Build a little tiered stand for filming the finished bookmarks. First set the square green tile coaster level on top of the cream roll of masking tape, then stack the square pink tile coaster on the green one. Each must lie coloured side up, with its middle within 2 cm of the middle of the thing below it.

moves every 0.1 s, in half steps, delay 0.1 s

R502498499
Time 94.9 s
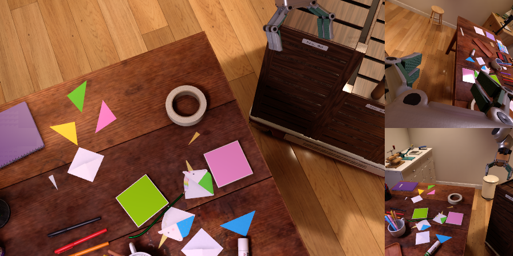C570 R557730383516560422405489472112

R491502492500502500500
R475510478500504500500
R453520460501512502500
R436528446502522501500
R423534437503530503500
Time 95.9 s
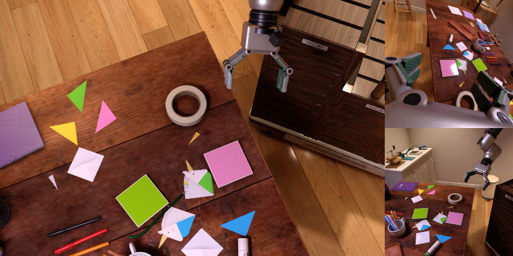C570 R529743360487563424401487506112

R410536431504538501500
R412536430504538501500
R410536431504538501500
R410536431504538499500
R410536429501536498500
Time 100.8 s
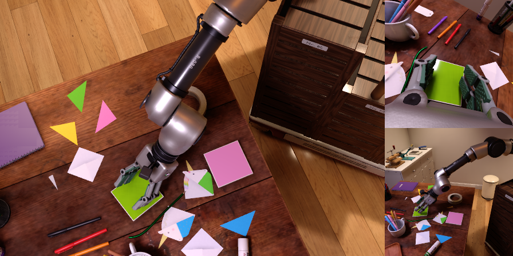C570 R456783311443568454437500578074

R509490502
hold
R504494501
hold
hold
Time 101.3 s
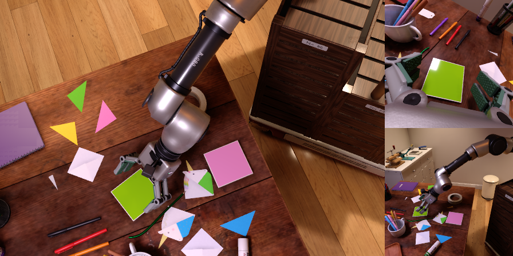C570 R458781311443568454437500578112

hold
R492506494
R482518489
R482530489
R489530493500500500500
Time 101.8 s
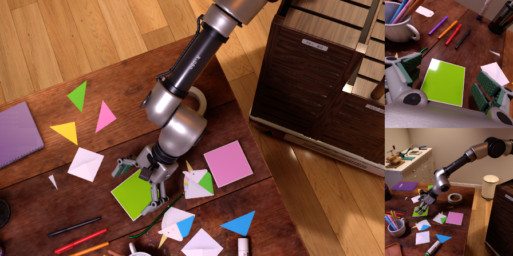C570 R455784310443568454437500578112

R498526499
R501518502500498500460
R502508501500498500460
R502502499500500500460
hold
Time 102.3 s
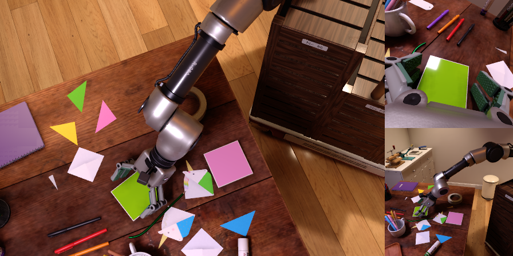C570 R454789309444569454437500577111

R504496501498500501460
R504500501498500501490
R502500501500500500490
R502500501500500500490
hold
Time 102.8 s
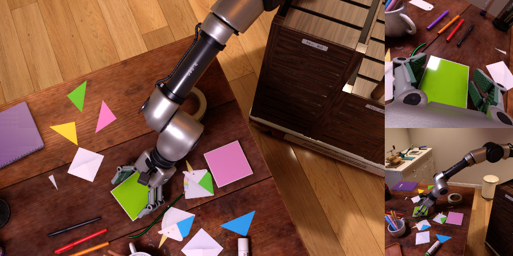C570 R454789309443568454437500577099

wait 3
R502478501
R504454505500502500500
R510426518498512501500
R520418534500520500500
R531428555500528500500
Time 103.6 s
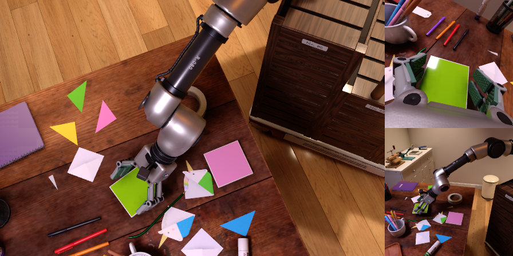C570 R455780311441568456440501580099

R537446575502532499500
R546466591502536499500
R551478600502538499500
R554490605502540499500
R555496609504540499500
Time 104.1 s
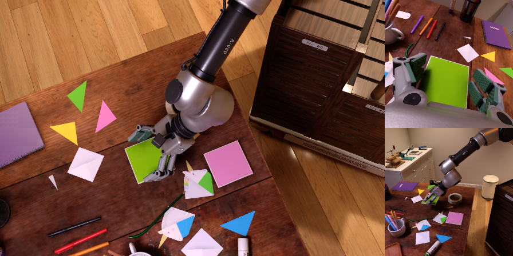C570 R465771331432568473464502593099

R558498610504540499500
R557498608502540499500
R553500601502538501500
R546502593502532501500
R541504575502522499500
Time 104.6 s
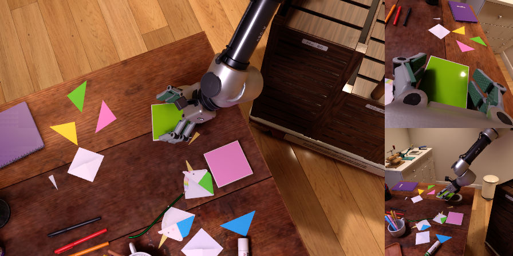C570 R478771357427568495495501600099

R530502558502512499500
R518500532502506499500
R508498512
hold
hold
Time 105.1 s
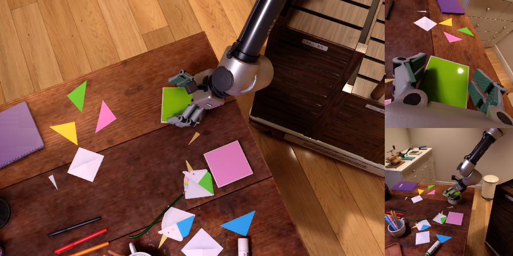C570 R483772367427568502503500600099

hold
R508504512
R513514521
R516524526
R516528525
R511530517
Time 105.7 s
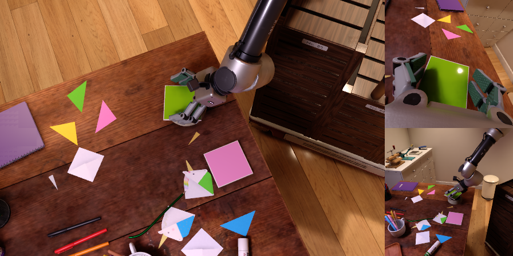C570 R485776370427568501502501600099

R507526510
R506520505
R505512503
R502506501
R502500499501500502513
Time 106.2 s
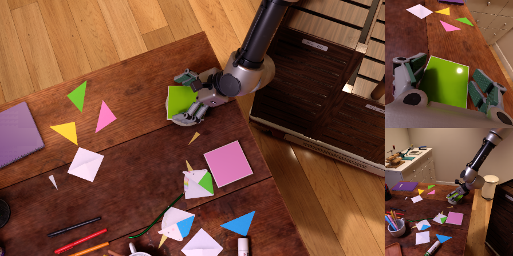C570 R486782372427568502503500600099

hold
hold
hold
hold
R502496501
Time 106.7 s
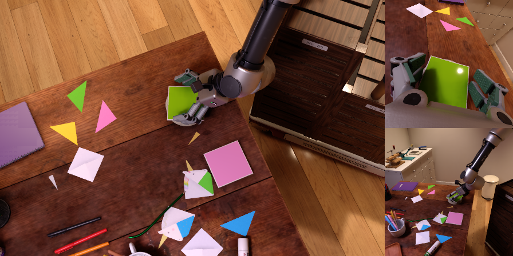C570 R486783372427568502503500600109

hold
hold
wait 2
R502476499
R505454496
R517436480498494499500
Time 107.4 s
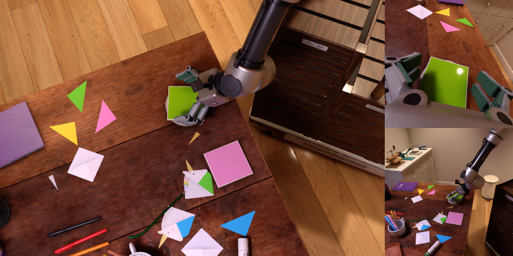C570 R486780372427568502502500600112

R532438461496488499500
R548448438497482497500
R561466423499478496500
R568484413500474494500
R572496412500472494500
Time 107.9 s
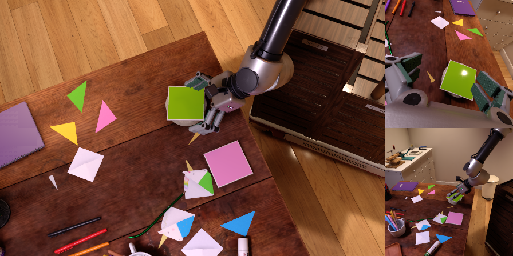C570 R496769359429569491489502599112

R572508412502474493500
R570516412503474495500
R562526421503476495500
R553532434503478495500
R541530450501486496500
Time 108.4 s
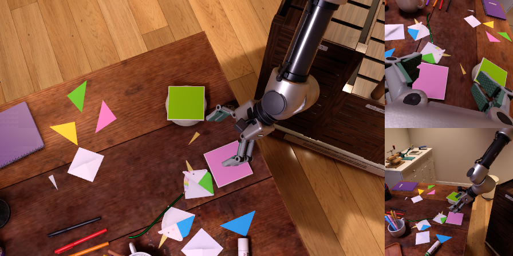C570 R513773338435573478468500595112

R528526467501490498500
R518516482
R508508493
hold
hold
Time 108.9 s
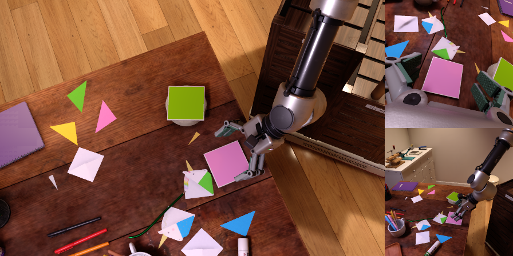C570 R518778331438574475463499593112

hold
R493508498
R485518492
R481530491498498499500
R483532491
R488532495
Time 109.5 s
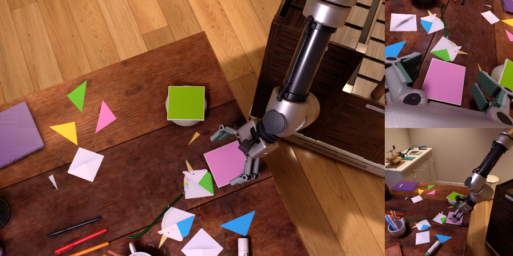C570 R514783330439575474462501593112

R497530497
R500522500
R502514499501500502460
R502504501501500502460
R504500501500500500460
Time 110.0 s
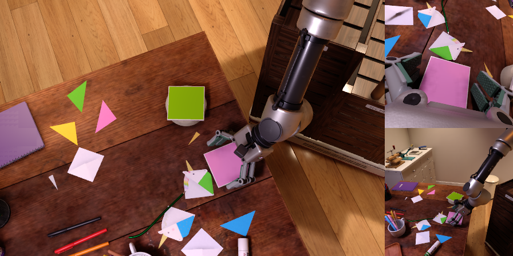C570 R513789329438574474462500592112

hold
hold
R501498502500500500460
R500502500500498500490
R500500500498498501490
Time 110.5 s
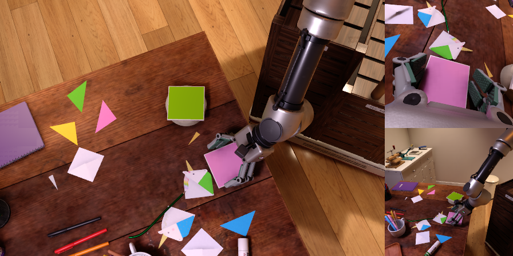C570 R513789329439575475462500593099

R500500500498500501490
hold
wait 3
R502480501
R501460502
R496432507500506500500
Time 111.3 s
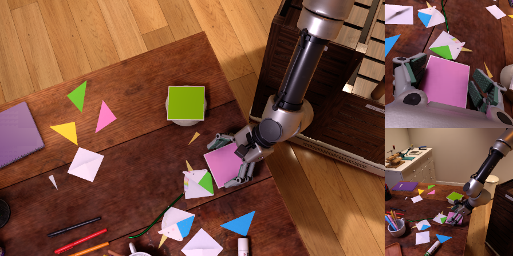C570 R513789329439575474462501593099

R491422519502514499500
R477420540500520500500
R462432561500524500500
R451454579500528500500
R447474587501528502500
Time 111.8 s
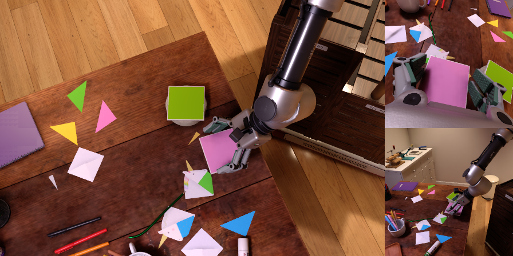C570 R508772336436574481473501596099

R442490592501528502500
R444496592502526501500
R450500584502524499500
R456502576500520500500
R463502559500514500500
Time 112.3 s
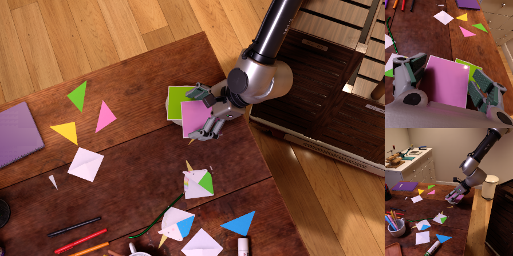C570 R495770358433574496495501600099

R474502545501508502500
R488500524
hold
hold
hold
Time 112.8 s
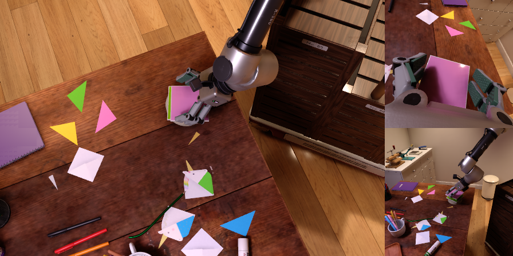C570 R489771367433574501502501600099

R497506509
R491516519502502499500
R489526526
R490528524
R495528518500502500500
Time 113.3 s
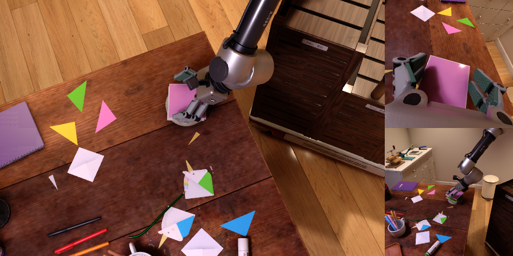C570 R487775371433574502503500600099

R499526511
R501520504
R502516501
hold
R502500501
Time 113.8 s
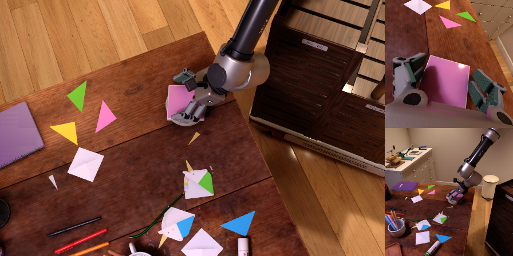C570 R486781372433574502504500600099

hold
hold
R502500501502500499513
hold
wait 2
R501496502500500500500
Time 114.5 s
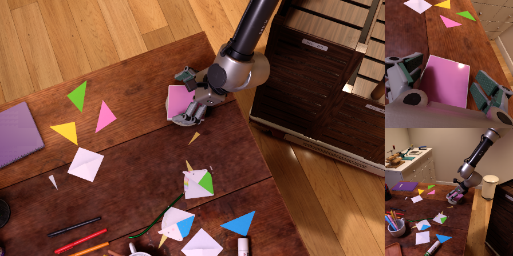C570 R486782372433575503504500600112

hold
R502486501
R504468499
R508444500
R519426501
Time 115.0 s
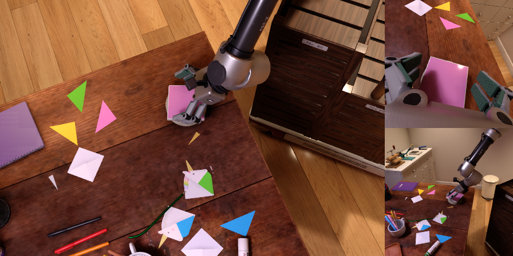C570 R486778372433574503504500600112

R534420500
R543422498
R545434497
R541448498
R529466500
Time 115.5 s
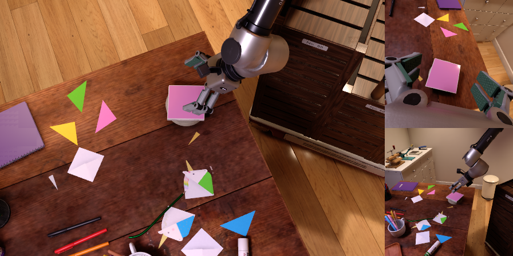C570 R494761372433574503504500600112

R515482500
hold
hold
hold
hold
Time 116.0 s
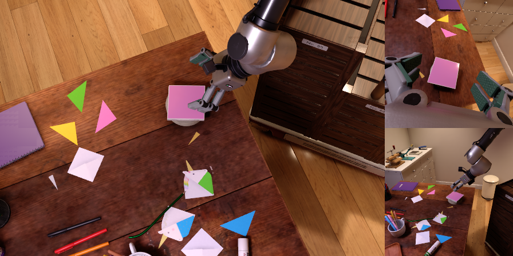C570 R497758372433575503504500600112

hold
hold
hold
hold
hold
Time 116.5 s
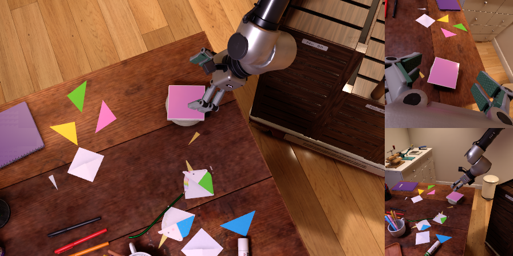C570 R497758372433575503504500600112

done
